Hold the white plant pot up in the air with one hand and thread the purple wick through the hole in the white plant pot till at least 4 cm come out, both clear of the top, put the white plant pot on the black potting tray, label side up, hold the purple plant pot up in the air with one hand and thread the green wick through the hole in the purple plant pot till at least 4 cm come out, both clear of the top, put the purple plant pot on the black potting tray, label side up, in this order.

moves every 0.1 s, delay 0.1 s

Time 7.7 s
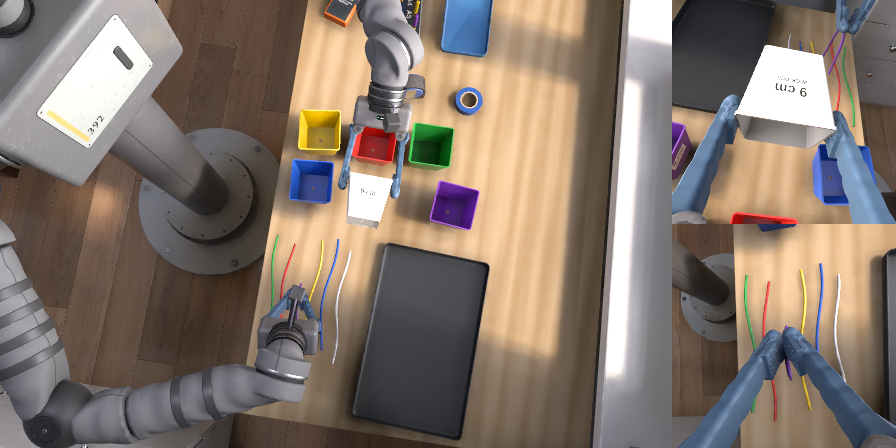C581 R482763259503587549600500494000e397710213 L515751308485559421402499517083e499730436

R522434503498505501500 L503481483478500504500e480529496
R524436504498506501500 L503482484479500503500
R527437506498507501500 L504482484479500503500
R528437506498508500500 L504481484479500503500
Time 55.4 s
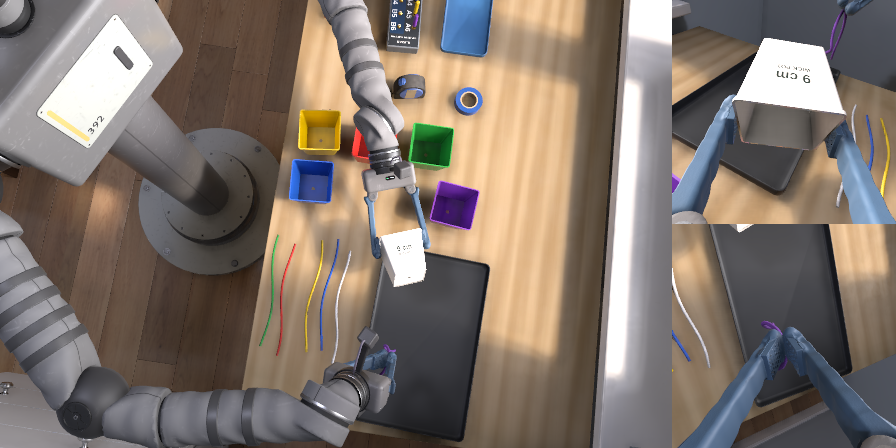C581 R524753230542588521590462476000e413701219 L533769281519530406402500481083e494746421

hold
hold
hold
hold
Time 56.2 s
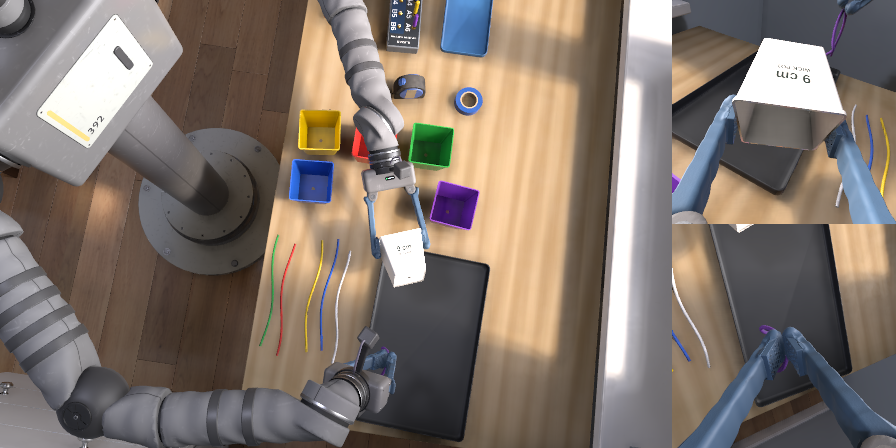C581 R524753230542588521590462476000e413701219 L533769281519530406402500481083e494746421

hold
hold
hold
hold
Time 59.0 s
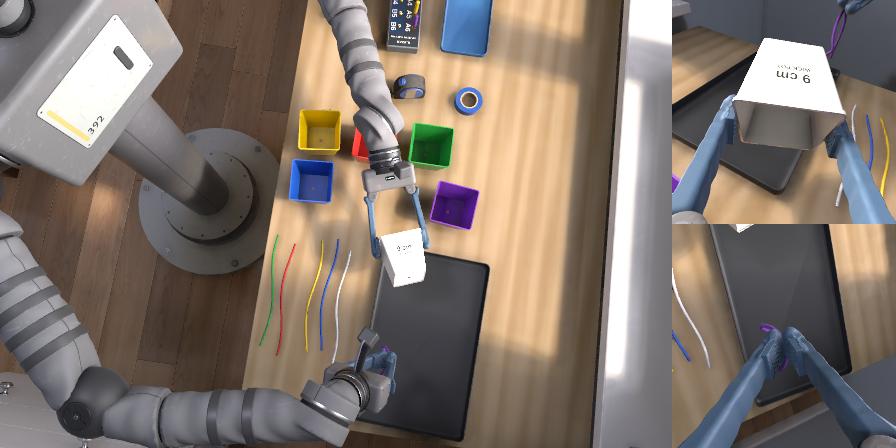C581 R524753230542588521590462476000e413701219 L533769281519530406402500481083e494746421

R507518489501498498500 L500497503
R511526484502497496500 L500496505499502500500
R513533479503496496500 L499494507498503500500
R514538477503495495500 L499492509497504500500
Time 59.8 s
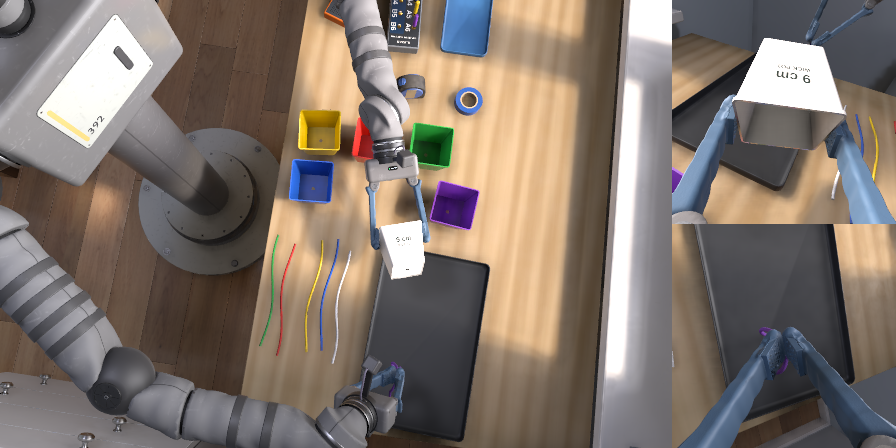C581 R530770221546584529588457481000e419709225 L532766285513527405401500487083e498738425

R498534516502498498500 L500486518496506500500
R496533520502498499500 L499484518496506500500
R496530522502498500500 L498484517495507500500
R496529521502498500500 L499483518495507500500
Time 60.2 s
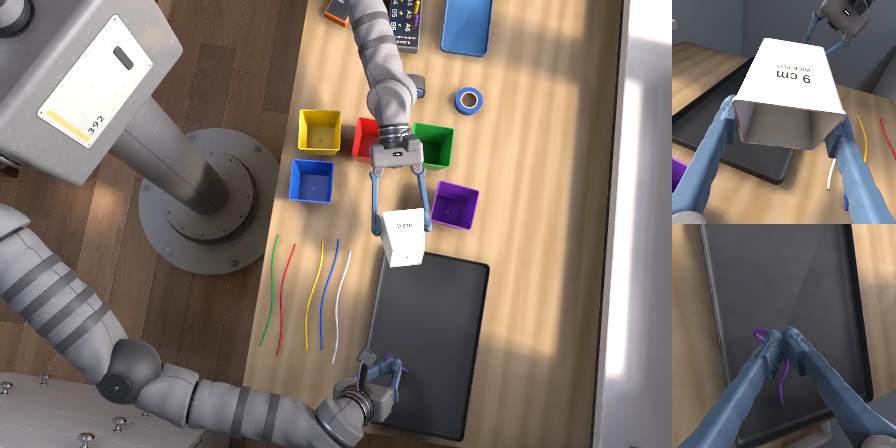C581 R529781226547582532588456483000e419715228 L532762290507523403400499492083e499735430

R496525521502498500500 L499484518495507500500
R496523520502498500500e498518508 L499484518495506500500
R496520519502498501500 L499484517495506500500
R496520518 L499485517495506500500
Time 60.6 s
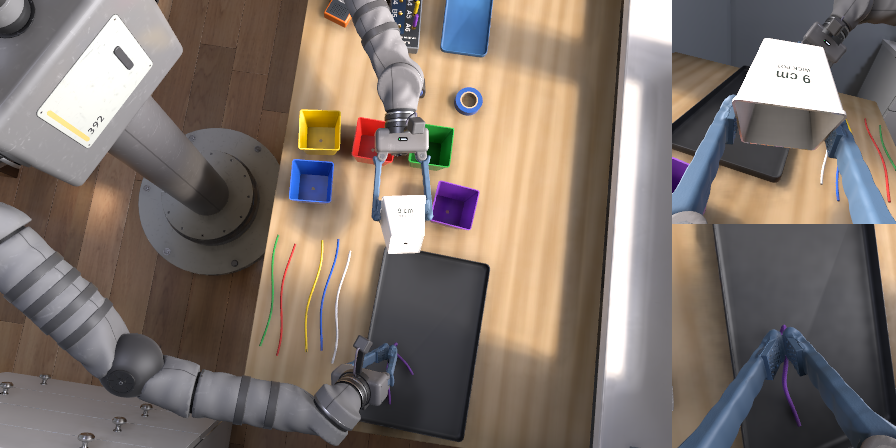C581 R528789232546582535589456484000e418720230 L532757296501519402400499499083e494738434

R496517516501499501500 L499485518495507500500
R497514513501499501517 L499485518495507499500
R498509509 L499486517496506500500
R499505505 L499486516496506500500
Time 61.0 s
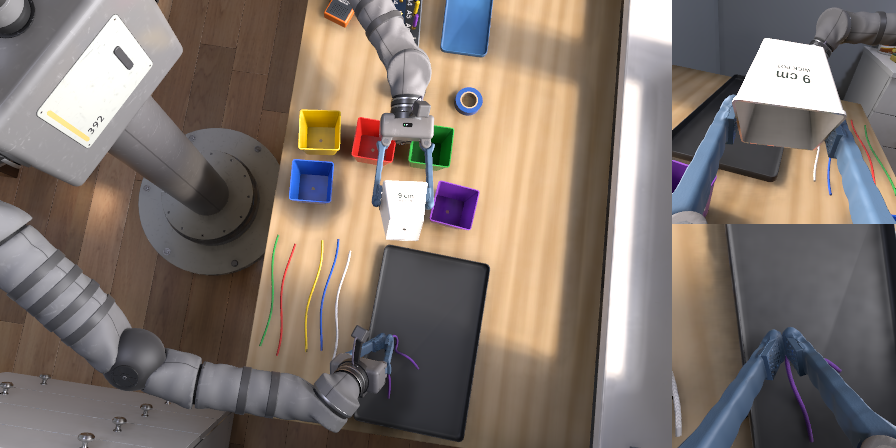C581 R527794237545582536589458484000e418724232 L531752301494514401400500506083e492739436

R499498502501502501500 L499488514496505500500
R498490500501506502500 L499489512496504500500
R496480499501512504500 L499491510497504500500
R494472498502517506500 L499493508498503500500
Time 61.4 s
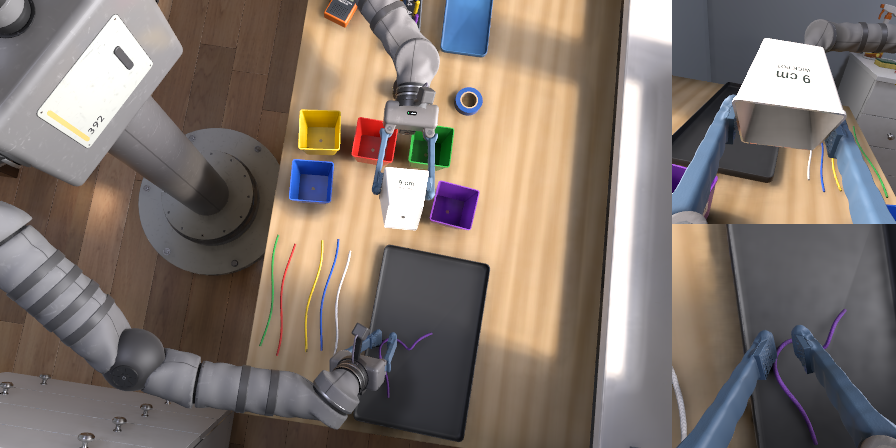C581 R527793237545582536589459481017e417724232 L531748305489510401401500511083e491739438

R494472497504521507500 L500495506
R495476498505524507500 L500497504
R497484498506525506500 L500498502499501500500
R499490498507526505500
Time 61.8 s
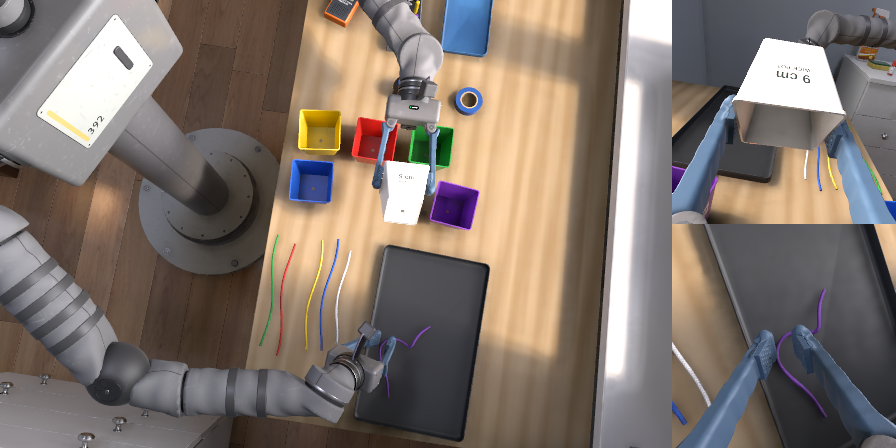C581 R525785237546584528586466461017e413722227 L531747307487508401401500513083e490738439

R500494498508526504500
R500495498508526504500 L500500500500500500500
R500495498508525504500
R500496498507525504500
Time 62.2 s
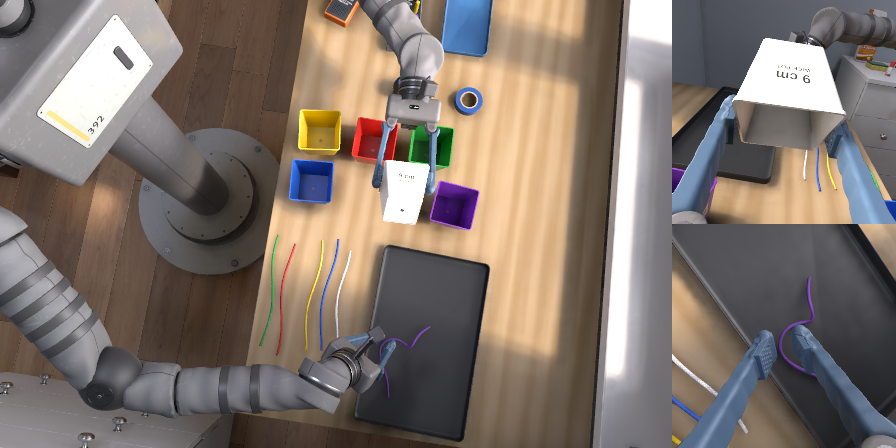C581 R525783236549584522573474436017e410722225 L531747307486508401401500514083e490739439

R499497498507525504500
R499497497507526504500
R499496497507526504500
R500496497507526504500
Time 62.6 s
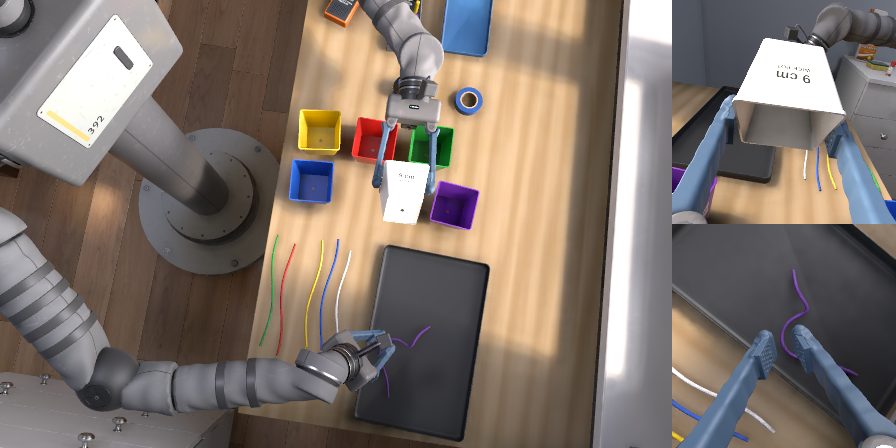C581 R525782235550585515554483418017e408723224 L531747308486508401401500514083e490739439

R500496498507526504500
R500497498507526503500
R500497498506526503500e502505504
R500498497506526503500
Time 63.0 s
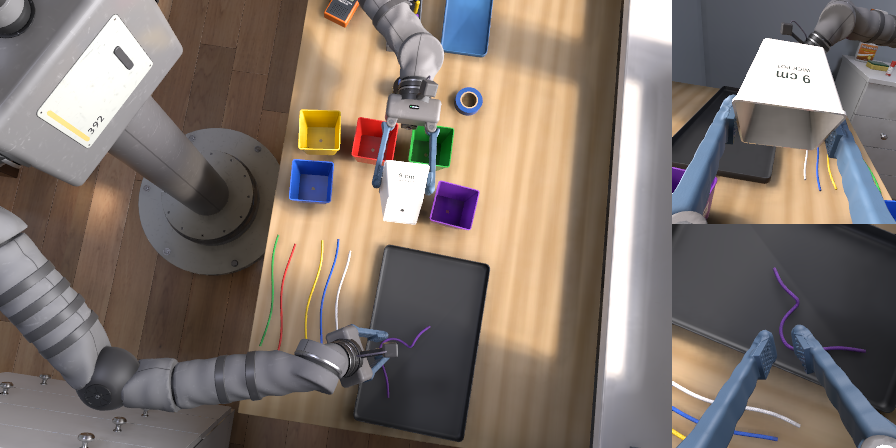C581 R525781235550586508530491405017e409723225 L531747308486508401401500514083e490739439

R501498498505526502500
R501499498504527502500e506499503
R501500498503527501500e507492500
R501500497503527501500e509485498
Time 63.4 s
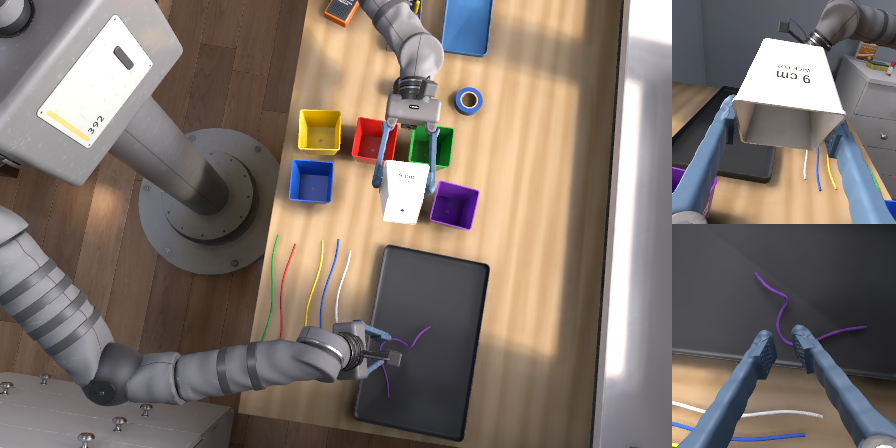C581 R525780234548587499502497400017e410725226 L531747307486508401401500514083e490739439

R501501497502527500500e511481497
R501502496502527500500e513479498
R502503497501527500500e516478500
R502503496500527500500e519477503
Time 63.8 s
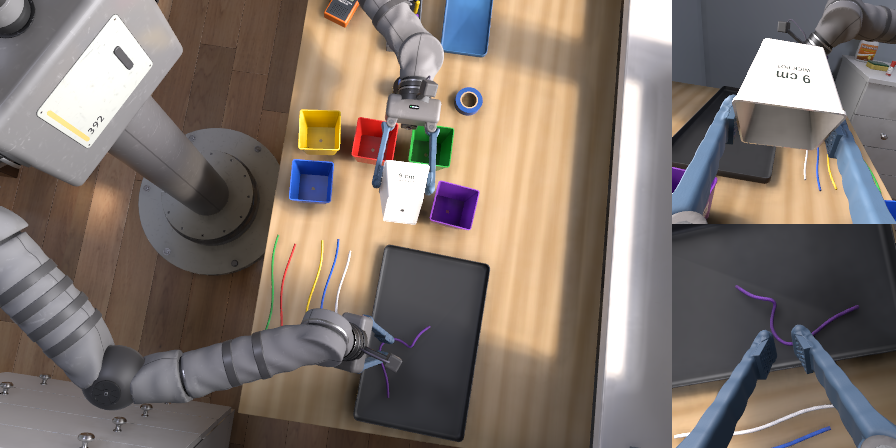C581 R525781233546588487474500403017e412720225 L531747307486508401401500514083e490739439

R502503497500527500500e521476505
R502503497499527499497e523475508
R502503496499527499500e525475510
R502503496499527499500e527475514
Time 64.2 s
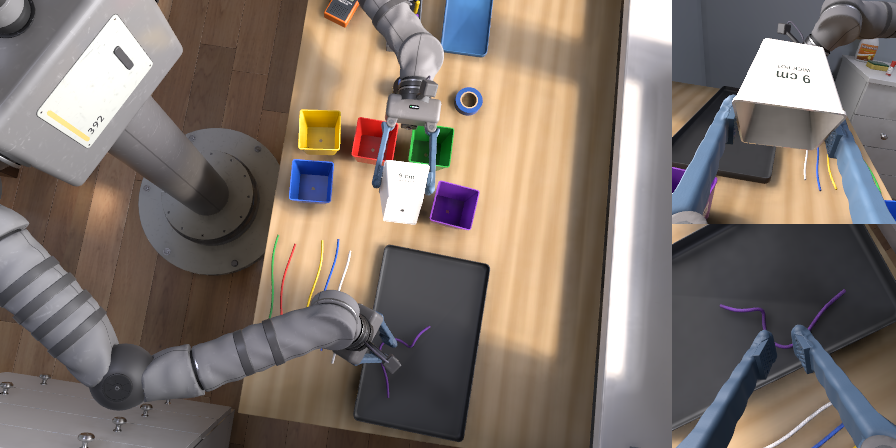C581 R526782232541588475448500415017e418713226 L531747307486508401401500514083e490739439

R502503496500527500500e528475517
R501503497500527500500e529476520
R501503497500527500500e530477523
R501503497499527500500e530479526
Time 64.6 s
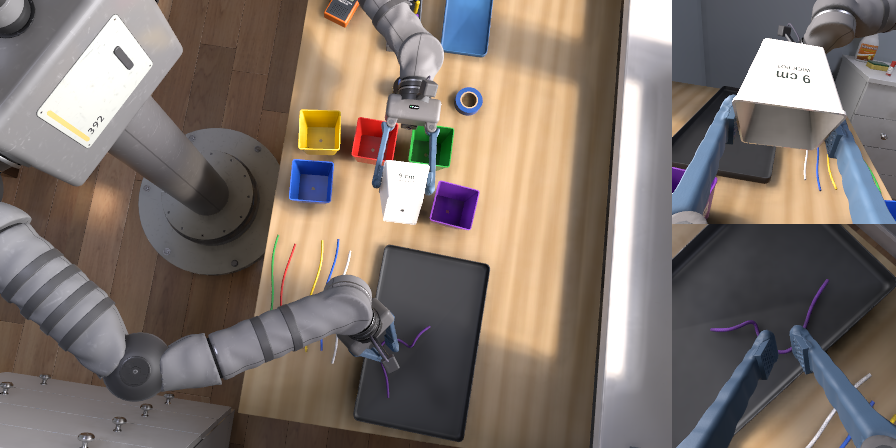C581 R526783231533587464426500433014e426705231 L531747307486508401401500514083e490739439

R501503497499528500500e529483529
R501502497499527500500e527491532
R502502497499527499500
R501502498499525499500
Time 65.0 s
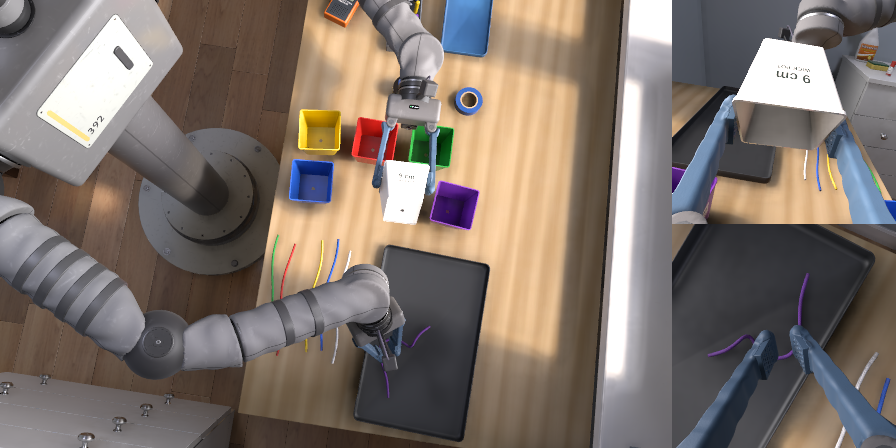C581 R527784230521587455410500457014e435700239 L531747307486508401401500514083e490739439

R501503499499521499500
R500502500499516500500
R500501500500510500500
hold
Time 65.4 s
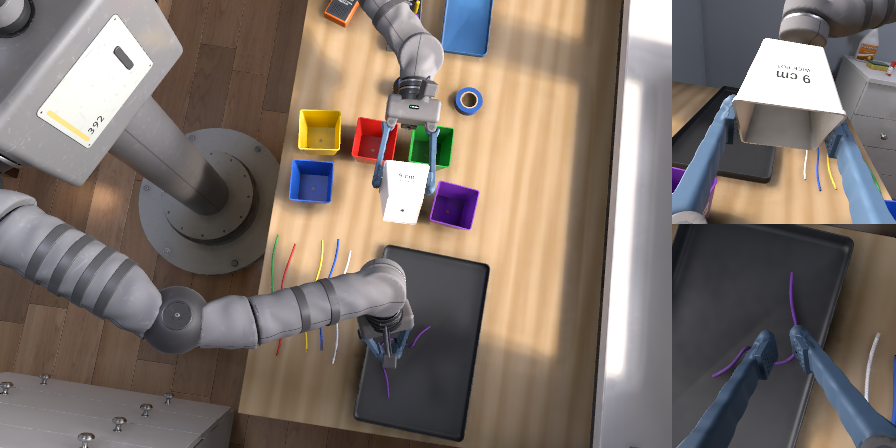C581 R527785230511587451403500478014e441701248 L531747307486508401401500514083e490739439

hold
hold
hold
R498506498500502500500
R496513496500503500500
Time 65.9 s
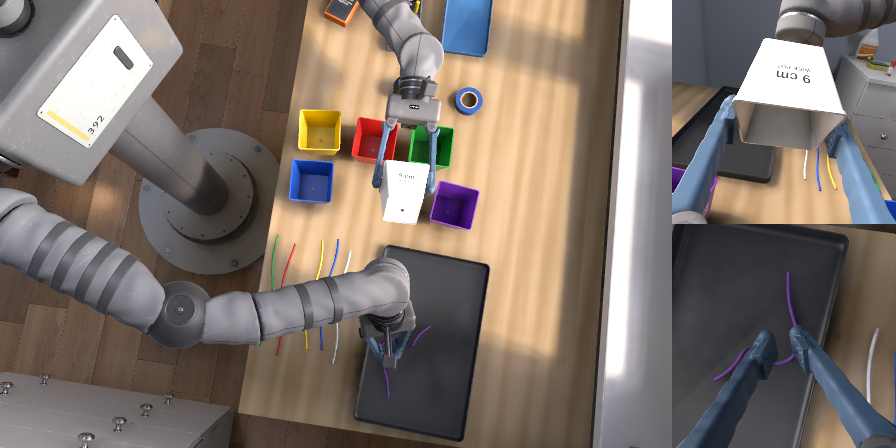C581 R527785230510587451402500481014e442702250 L531747308486508401401500514083e490739439

R493523494500505500500
R492529494499506500500
R494530495
R497525497
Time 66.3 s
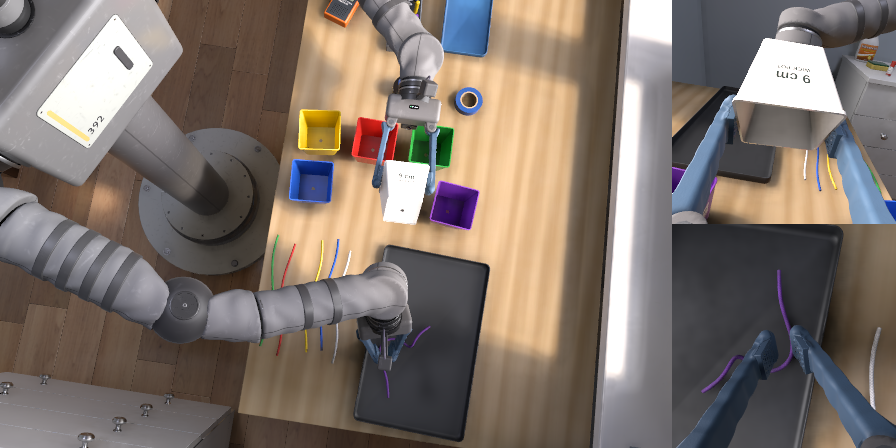C581 R525791228507587451401500486014e442705252 L531747307486508401401500514083e490739439

R498517498500501500500
hold
R500504501
hold
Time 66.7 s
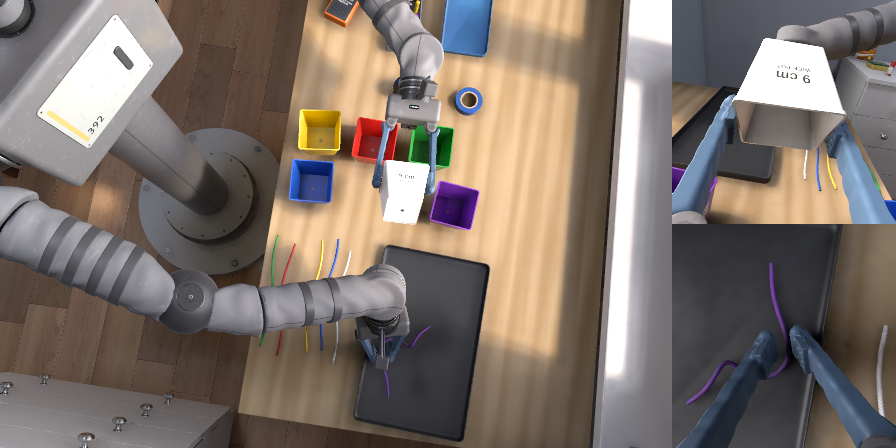C581 R524797227506587450401500487014e443710255 L531747307486508401401500514083e490739439

hold
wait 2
R500502500
R500504500
R500506500
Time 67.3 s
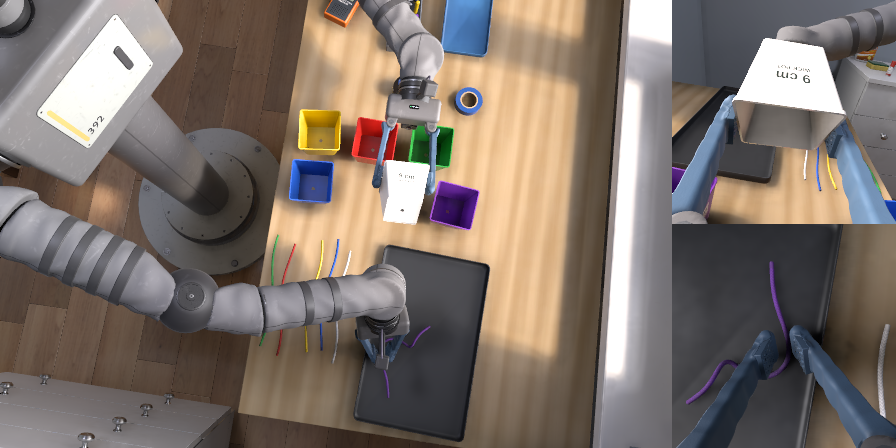C581 R525797228506587450401500487014e443710255 L531747308486508401401500514083e490739439

R500507500
R500507500
R500500500
hold
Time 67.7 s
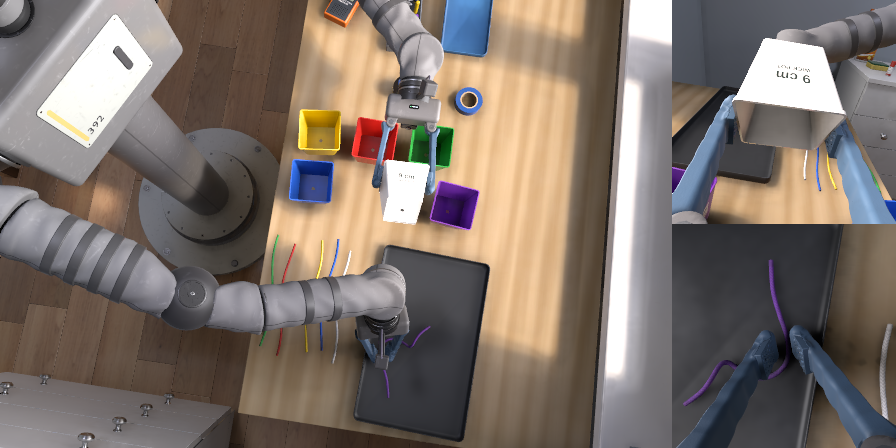C581 R525798228506587450401500487014e443711256 L531747308486508401401500514083e490739439

hold
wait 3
R500502500
R500504500500500500493
R500504500500500500493
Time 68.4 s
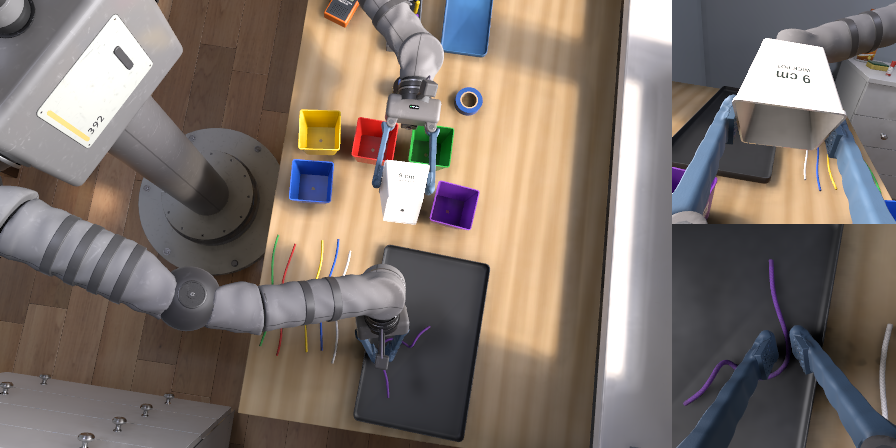C581 R525798228506587450401500487014e443711256 L531747308486508401401500514083e490739439

R500504500500500500493
R500504499500500500494
hold
hold
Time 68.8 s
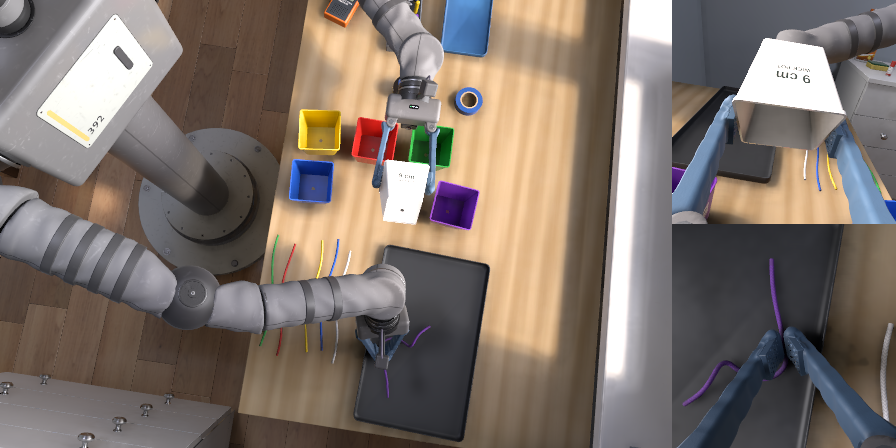C581 R525798228506587450401500487002e443711256 L531747308486508401401500514083e490739439

hold
hold
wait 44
R499499500
R499494500
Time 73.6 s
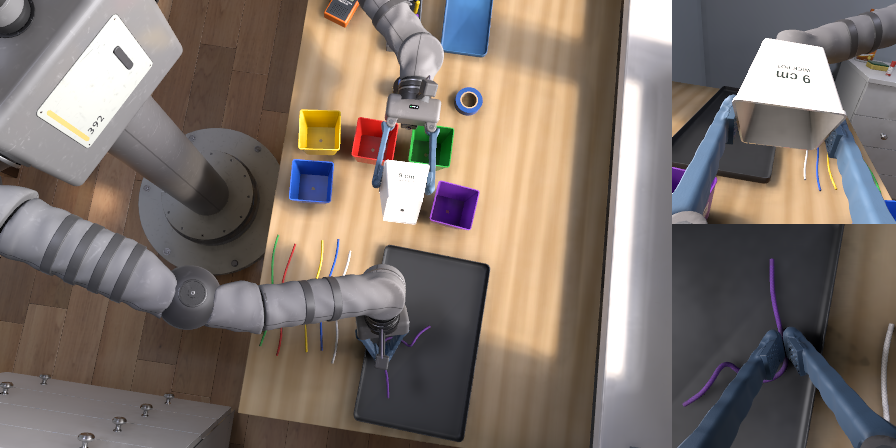C581 R525798228506587450401500487001e443711256 L531747308486508401401500514083e490739439

R499483501500499500500
R499471502500498500500
R500457504500497500500
R499446505500496500500
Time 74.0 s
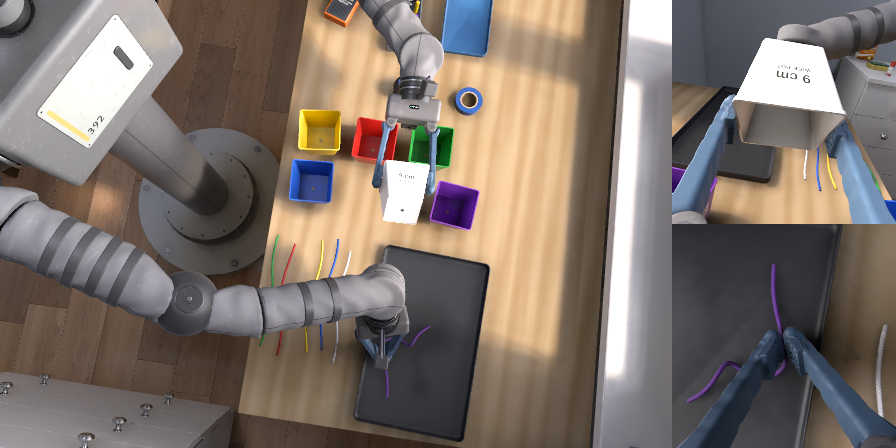C581 R525794228507586450401500486002e442708253 L531747308486508401401500514083e490739439

R500435506500495500500
R499429506500494501500
R499425509501492501500
R498425511501489501500
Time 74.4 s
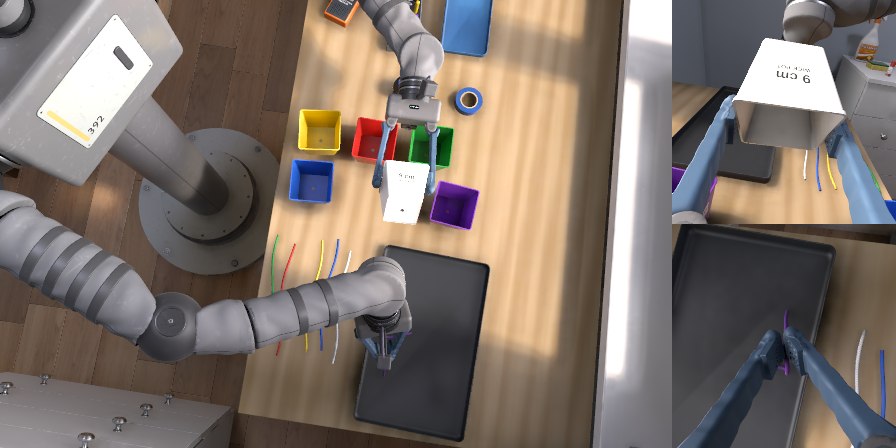C581 R524777229510586450402501481002e440695245 L531747307486508401401500514083e490739439

R497430514501484501500
R496438517501479502500
R496447519501476502500
R496453520501475502500
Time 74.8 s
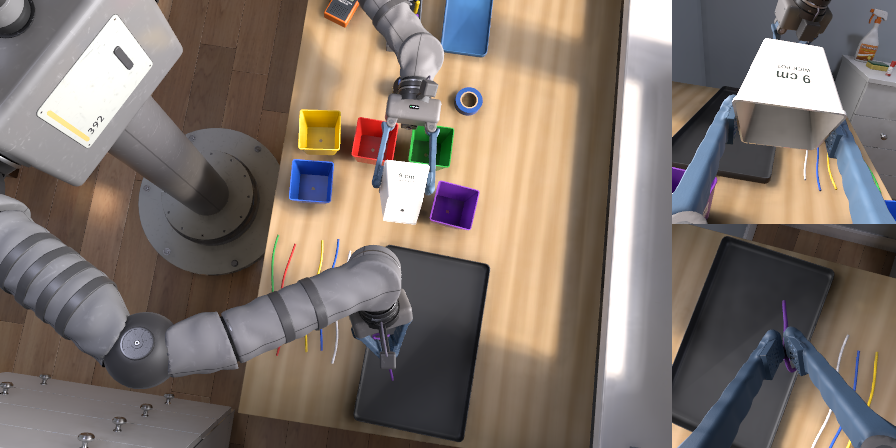C581 R524755233517587453406500467002e436680238 L531747308486508401401500514083e490739439

R496457520501474502500
R497458520501473502500
R496459520501473501500
R496460520501473501500
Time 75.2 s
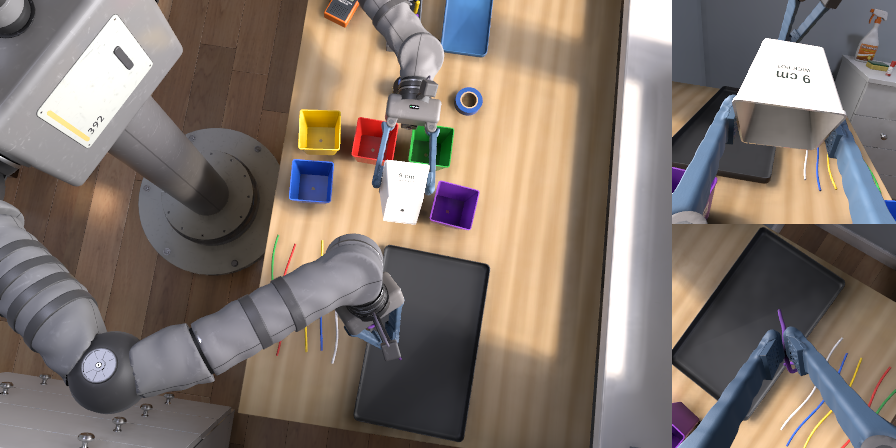C581 R523741239527587459418499443002e429671232 L531747308486508401401500514083e490739439

R496459520501474501500
R496459521501473502500
R496459521502473502500
R495459521502473502500
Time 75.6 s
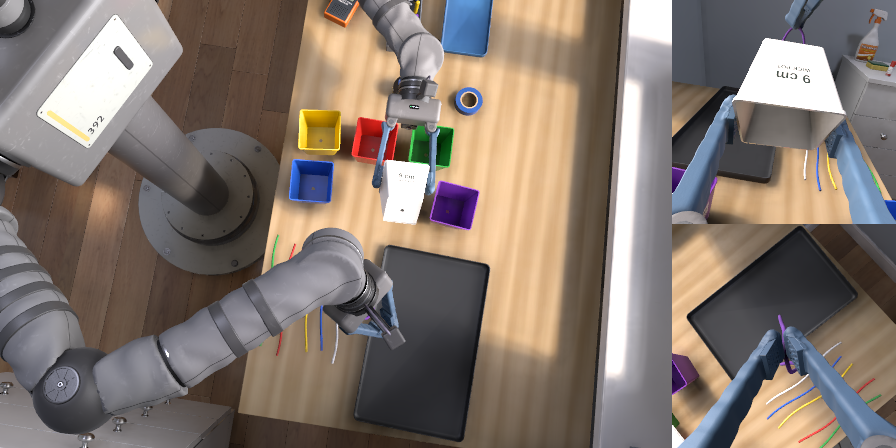C581 R521729246536588469437498422002e423664228 L531747308486508401401500514083e490739439

R495460520502473501500
R495460520501474501500
R496461520501474501500
R496463519501473501500
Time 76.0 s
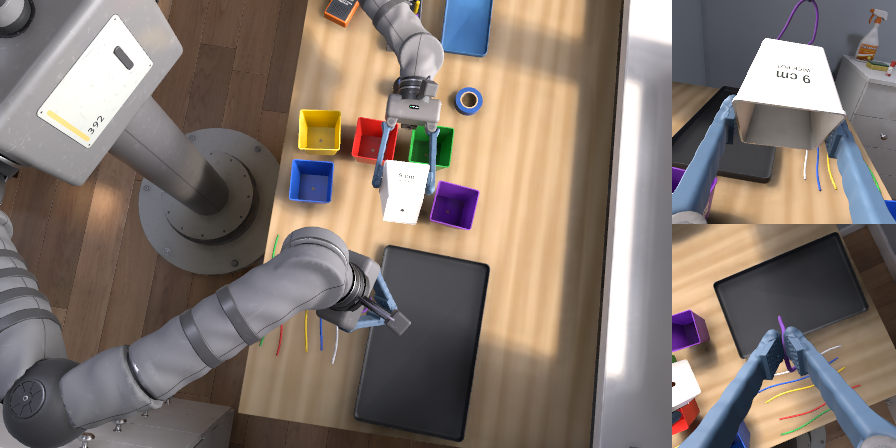C581 R520716252542589482462499407002e418659225 L531747308486508401401500514083e490739439

R496465518501473501500
R496468516501473502500
R497471515501473502500
R497474513500473502500
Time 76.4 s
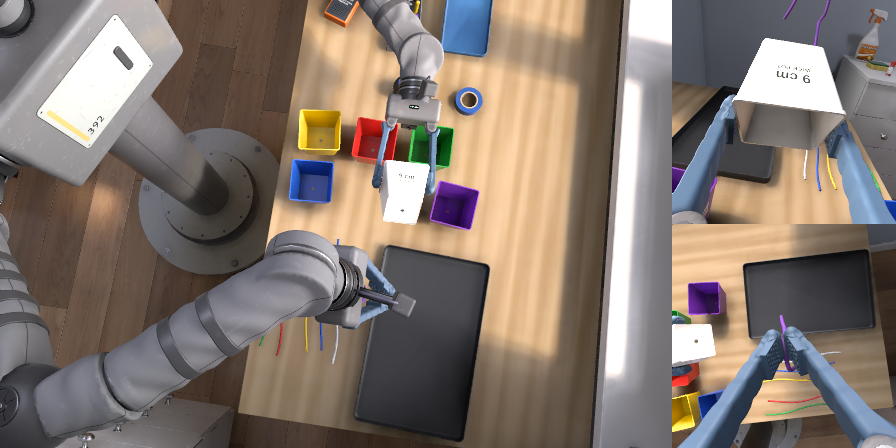C581 R519705257544589495490499401002e415656224 L531747307486508401401500514083e490739439

R497478511500473501500
R497480509500473501500
R498483508500473501500
R498485507500473501500
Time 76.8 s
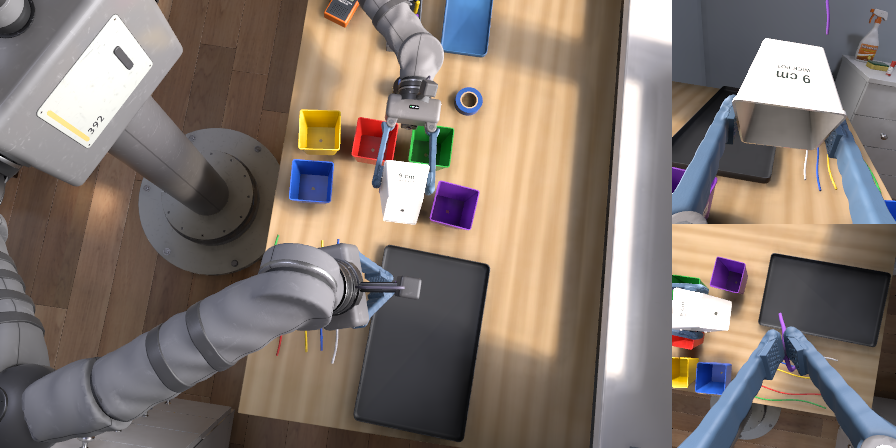C581 R518698261542590507518499402002e414654224 L531747308486508401401500514083e490739439

R498487506500473501500
R498488505500473501500
R499489505500473501500
R499489505500473501500
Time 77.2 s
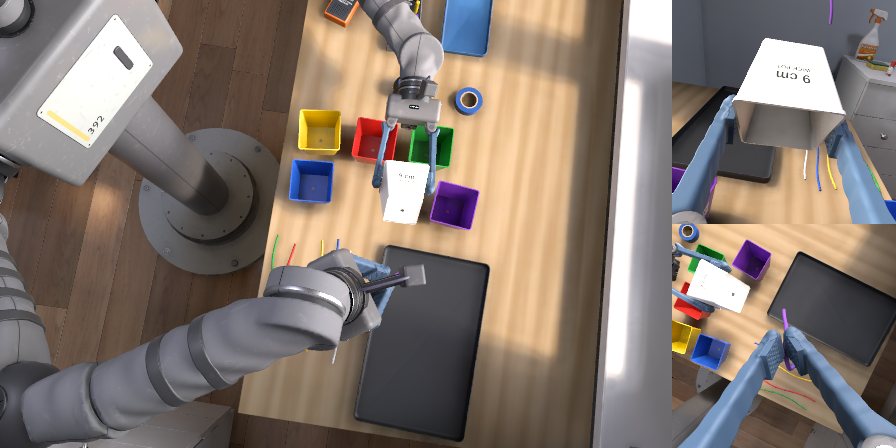C581 R517693263538591518545499411002e415653225 L531747307486508401401500514083e490739439

R498489505499474501500 L498497497498500500500
R498489504499474501500 L496494492495500501500
R498490505499473501500 L492487483490501502500
R498490504499473501500 L489481476485502503500
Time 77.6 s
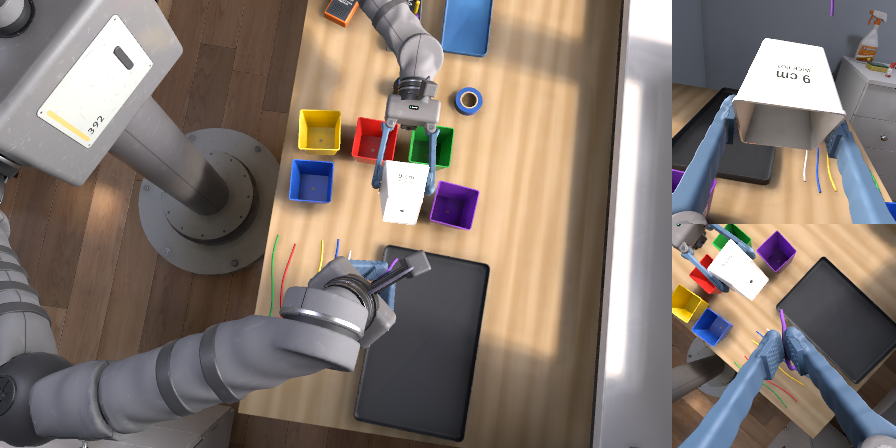C581 R517690265530591527568499427002e418652228 L531746307486507401401500514083e490739438

R498490504499474501500 L485476469480502503500
R498490504500476501500 L484473466478502504500
R498491504500480501500 L482471465476502504500
R499493503500483501500 L483471465476501504500
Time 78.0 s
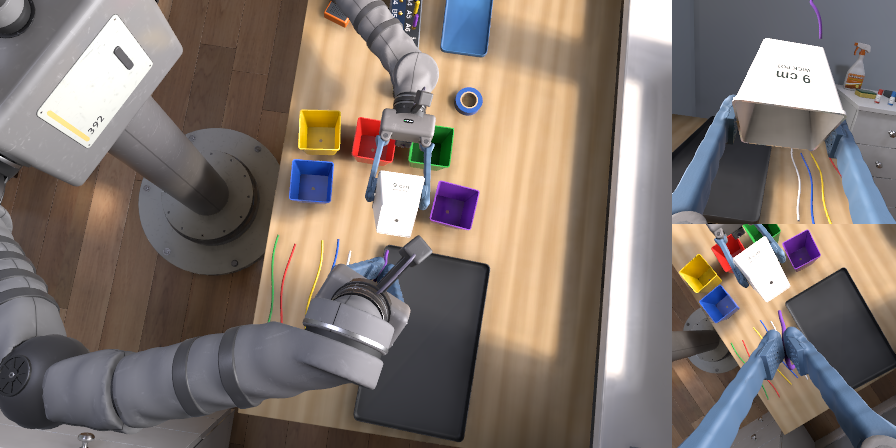C581 R516687266521592534586500449002e423650233 L527740299484489402401500516083e487749429

R499495502499488500500 L483471465477501504500
R499497501499491500500 L484474467479501504500
L487478473482501503500
L490484480487501502500
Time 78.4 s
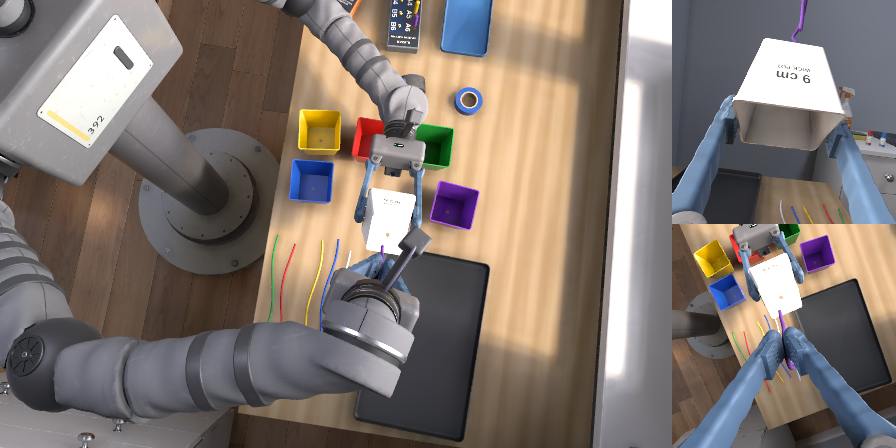C581 R516685267515592536593500463002e426648237 L522731288483465408402500518083e480759413

hold
L497495495
hold
hold
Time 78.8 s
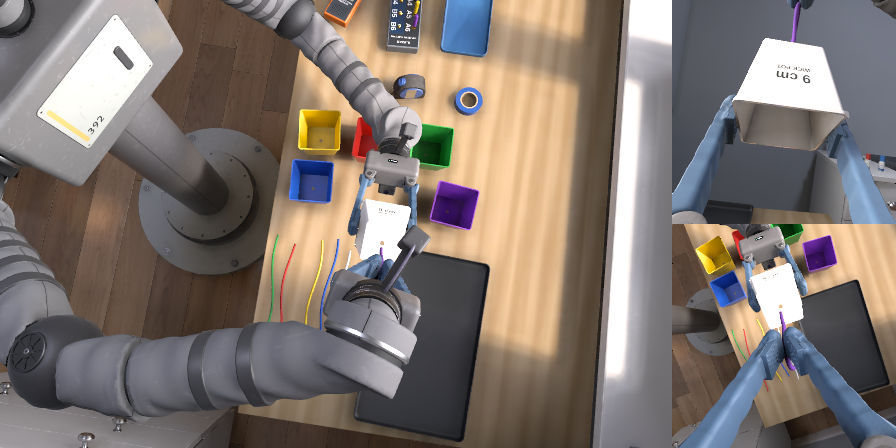C581 R515685267514592536594500465002e426648238 L519727283483454413402500519083e477763405

hold
hold
hold
hold
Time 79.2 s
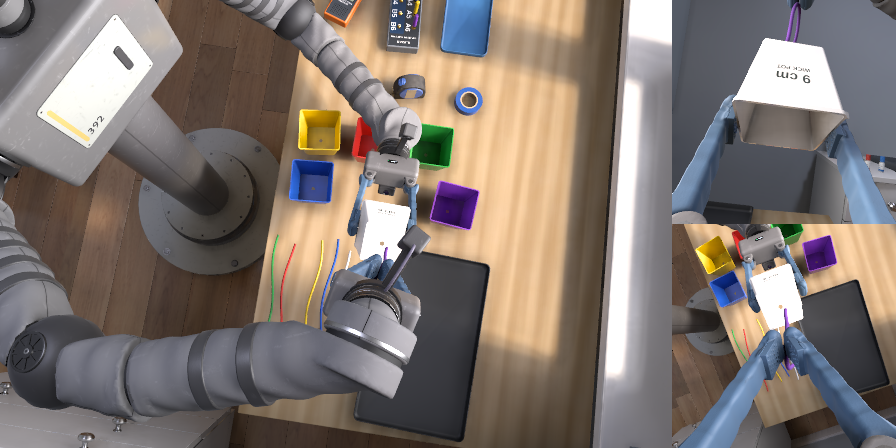C581 R515685267514592536593500465002e426648238 L519727283483454413402500519083e477763405

hold
hold
hold
hold
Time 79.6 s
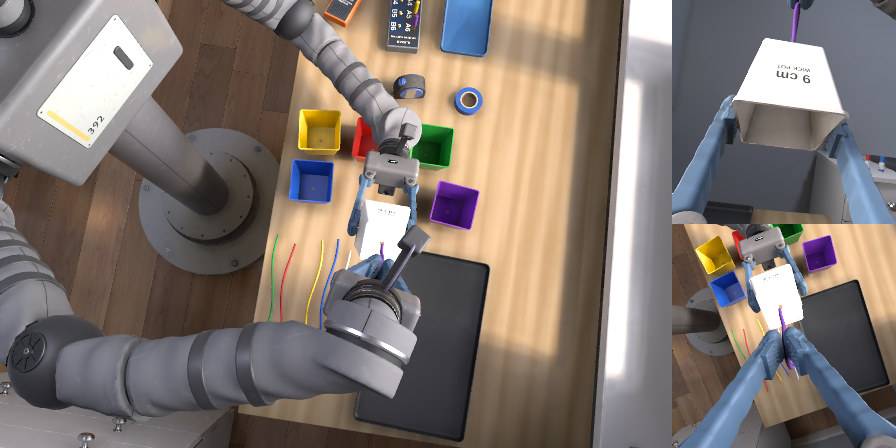C581 R515685267514592536593500465002e426648238 L519727283483454413402500519083e477763405

hold
hold
hold
hold
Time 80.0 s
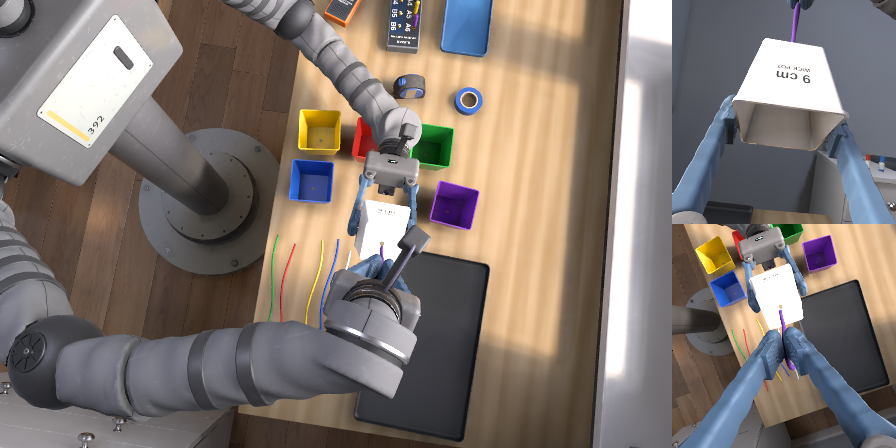C581 R515685267514592536593500465002e426648238 L519727283483454413402500519083e477763405

hold
hold
hold
hold
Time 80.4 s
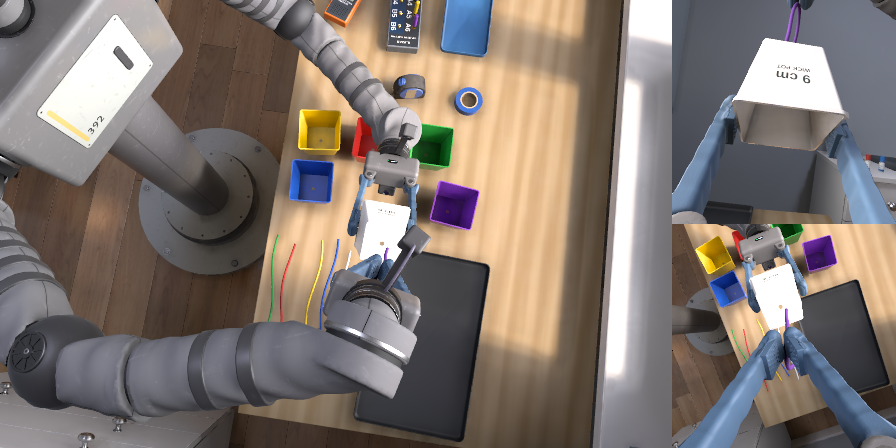C581 R515685267514592536593500464002e426648238 L519727283483454413402500519083e477763405

hold
hold
hold
hold
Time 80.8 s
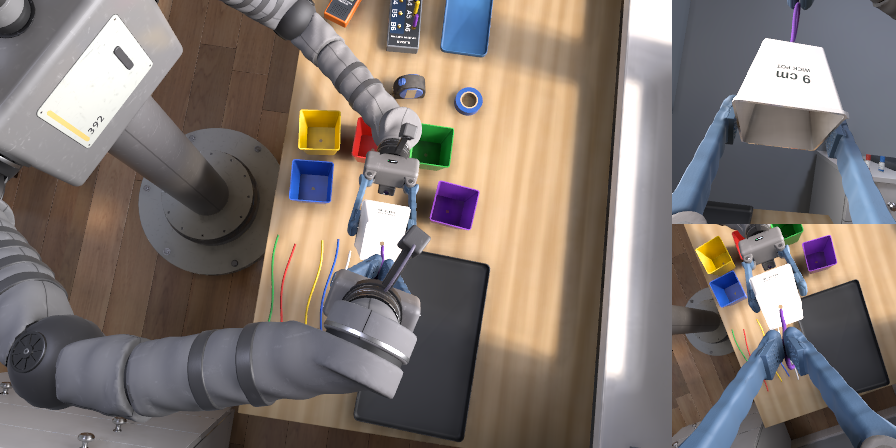C581 R515685267514592536593500464002e426648238 L519727283483454413402500519083e477763405

hold
hold
hold
hold
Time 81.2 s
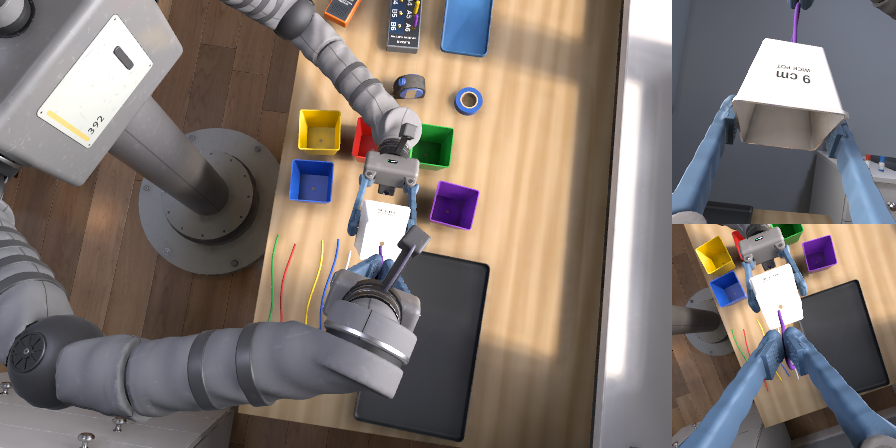C581 R515685267514592536593500465002e426648238 L519727283483454413402500519083e477763405

hold
hold
hold
hold
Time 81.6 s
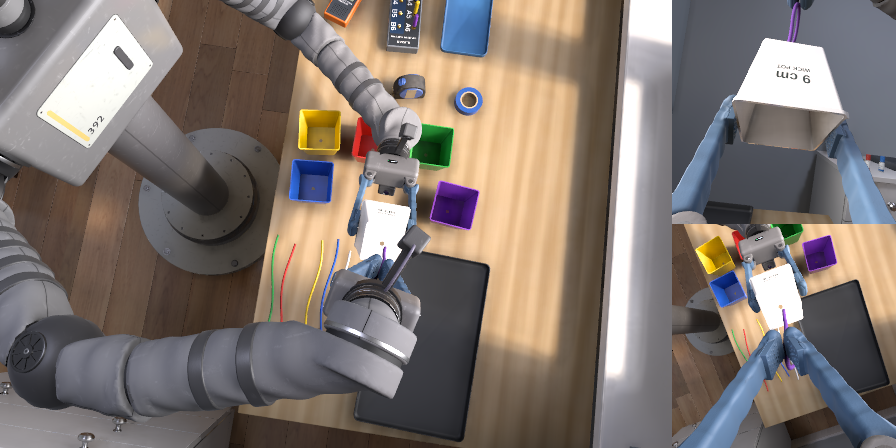C581 R515685267514592536593500465002e426648238 L519727283483454413402500519083e477763405

hold
hold
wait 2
L501495498
L502490495
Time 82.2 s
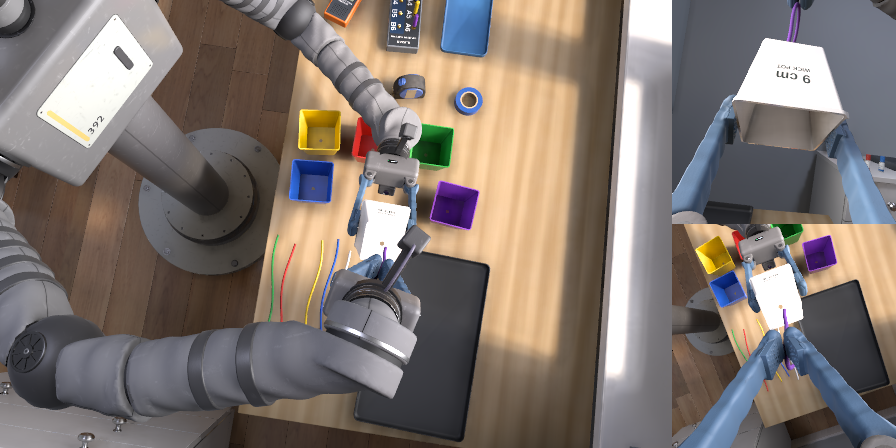C581 R515685267514592536593500465002e426648238 L519727283483454413402500519083e477763405

L503486494
L502485493
L502486495
L501487496
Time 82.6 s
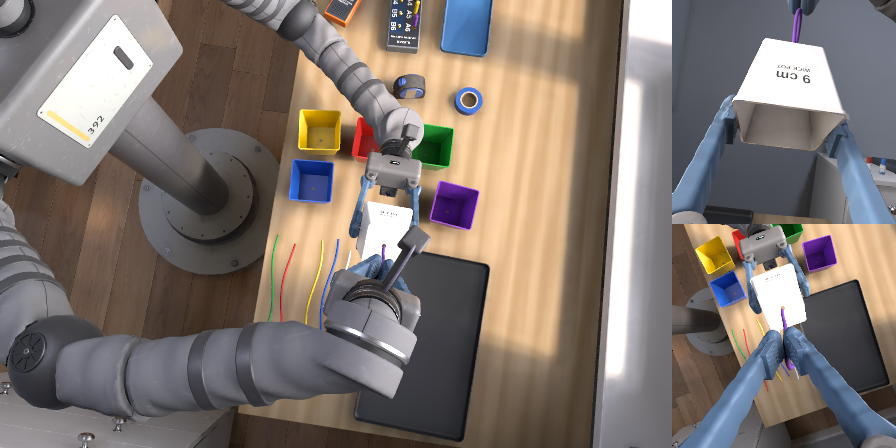C581 R515685267514592536593500464002e426648238 L520724281483454413402500519083e479762403

L500489497
L499490497
L499489497
L499488498
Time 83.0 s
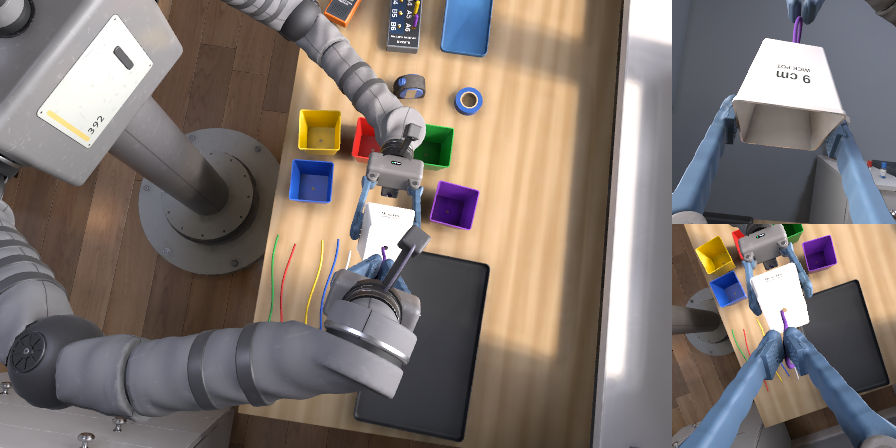C581 R515685267514592536593500465002e426648238 L520720280483454413402500519083e480761403

L499488498
L499489498
L499492498
hold
